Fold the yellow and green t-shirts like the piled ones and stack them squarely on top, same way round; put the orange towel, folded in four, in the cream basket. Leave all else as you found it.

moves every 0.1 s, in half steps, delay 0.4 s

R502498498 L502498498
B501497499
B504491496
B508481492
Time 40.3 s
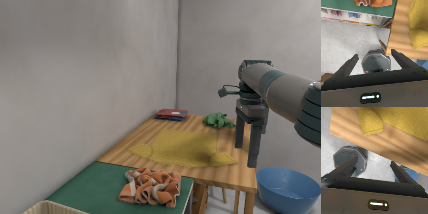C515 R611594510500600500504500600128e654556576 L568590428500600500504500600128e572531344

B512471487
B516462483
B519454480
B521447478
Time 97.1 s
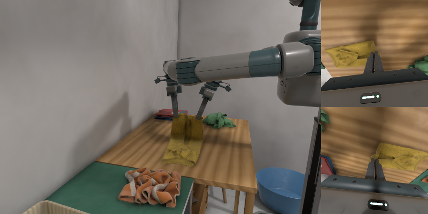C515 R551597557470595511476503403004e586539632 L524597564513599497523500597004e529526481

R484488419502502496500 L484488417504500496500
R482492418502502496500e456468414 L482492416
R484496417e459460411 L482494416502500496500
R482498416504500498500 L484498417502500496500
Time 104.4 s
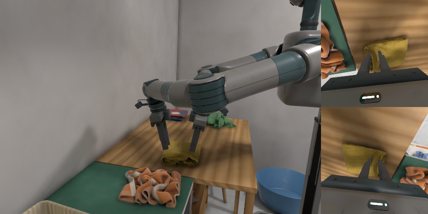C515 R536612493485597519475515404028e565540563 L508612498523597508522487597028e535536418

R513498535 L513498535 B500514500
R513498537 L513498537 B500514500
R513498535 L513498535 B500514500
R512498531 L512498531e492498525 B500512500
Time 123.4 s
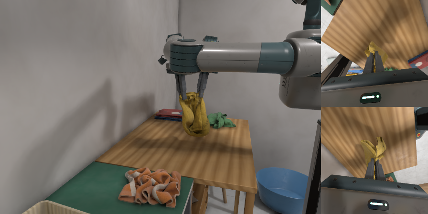C515 R551566550483598487565501424006e592512636 L529566534517598512436502576007e521511441

R505504516500454500500 L537504491500456500500
R505506514500456500500 L539506493502456500500
R503506514498458500500 L541506493502456500500
R503506510498462500500 L537506495502462500500
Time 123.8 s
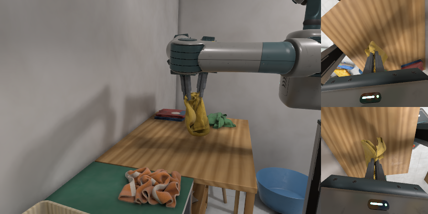C515 R551566552486598484579502439006e595513640 L534566533514598515421502561007e521511438

R501504508500470500500 L529504494500470500500
R502502504500480500500 L518502497
hold
hold
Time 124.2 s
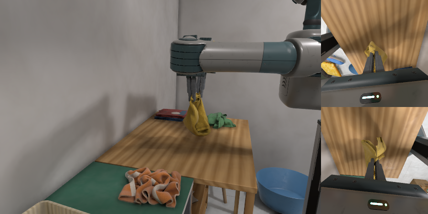C515 R552567555490598481592501461005e598515642 L539567532510598519408502539007e521511436

hold
hold
hold
L502498498500498500500
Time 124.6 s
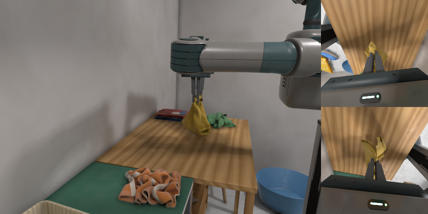C515 R552568557494598479597501476005e599516642 L544568532506598520403501524007e521511436

hold
hold
hold
hold
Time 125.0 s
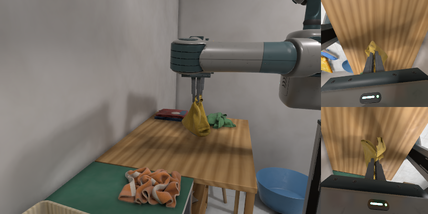C515 R552568557494598479597501477005e599516642 L544568532507598520403502524007e521511436

hold
hold
hold
hold
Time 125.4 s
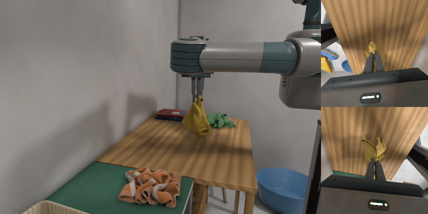C515 R552568557494598479597501477005e599516642 L544568532507598520403502523007e521511436

hold
R500510500 L500510498
R498524500e502510502 L498524498502500500500
R492542501500500502500 L494544500
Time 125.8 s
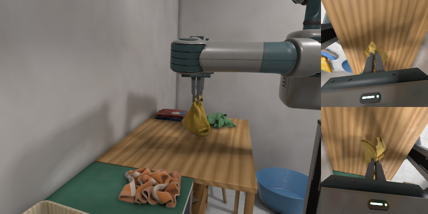C515 R552568557494598479597501477005e599516642 L544568532507598520403502523007e521511436

R486554505 L488558503
R479562506 L480564504e502536500
R473566508 L473566508
R467564512 L465562509
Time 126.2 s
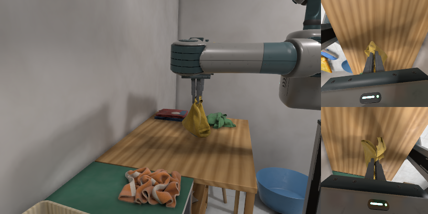C515 R552571557494598479597501477005e599517642 L544570532506598520403502523007e521512435

R461560513 L459560511
R455556515 L453556512
R453554514 L453556514
R453554514500500500500 L453554514
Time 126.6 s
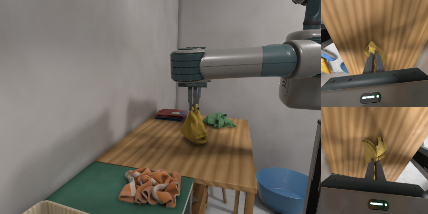C515 R548581558494598479597501477005e599521642 L540581533507598521403502523007e522518435

R453554514500500498500 L453554514500500498500
R453552514500500496500 L453552514500500496500
R451550516498500496500 L451552514498500494500
R451550516498500494500 L451550514498500494500
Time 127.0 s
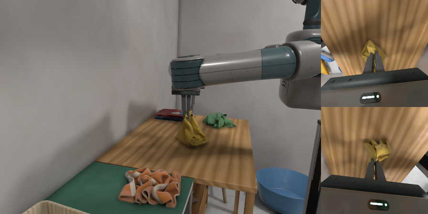C515 R540590560494598479597501476005e598527641 L533590535507598520403502523007e522523436

R451550514498498494500 L451548514498500494500
R451548516498498494500 L451548516498500494500
R449548516498498494500 L449548516498500494500
R449546516499500492500 L447546516499500492500
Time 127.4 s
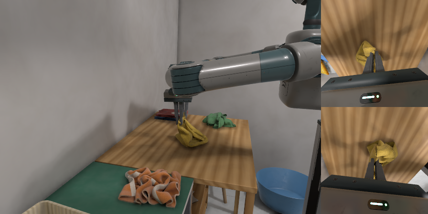C515 R533599563496598478597498476005e596531638 L525599537510598520403505524007e523529438

R447544516497500492500 L447544516499500492500
R447544516499498492500 L445542516499500492500
R447544516496498494500 L447544516496502494500
R449546516498498494500 L447546516496502494500
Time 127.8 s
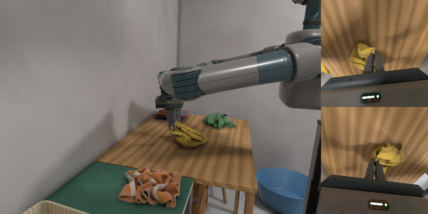C515 R524607566501597477597494477005e592535633 L516607540514597519403510524007e523533443

R451546516498500494500 L451546514496502494500
R459540513498500494500 L459540513498500496500
R467532510 L469532510500500496500
R481520507 L482520505
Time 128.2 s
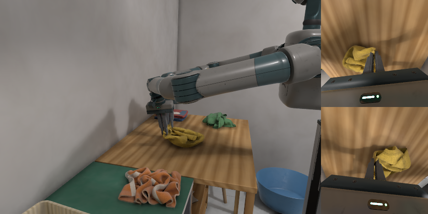C515 R515614568506597475597488478005e587539626 L507614543519597517404515524007e524537451

L492510501500500500500
hold
hold
hold
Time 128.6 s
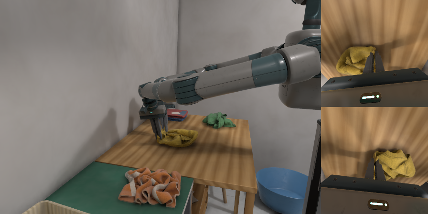C515 R508621571509596474596485478005e581542618 L501621545523596516405519525007e526540460

hold
R498498500500498498524 L490496503500500500523
R496494502498498498500 L480494504
R491478507498500500500 L468482504502500502500
R493460514500500504500 L464468497502500504500
